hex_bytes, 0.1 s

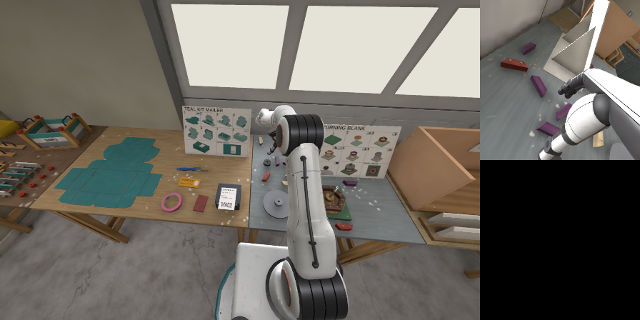R 259 735 682, -1 100 2, 99 2 -15, 131, tips 21 -11 176, 34 141 179, 9 143 178, -14 57 93, -30 55 85. Base. Camera 799, 0 76 65, 100 0 0

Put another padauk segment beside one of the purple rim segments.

8618368027EB7FE7BC2B98008008008008008007FF7D0806800800800800800800800800800
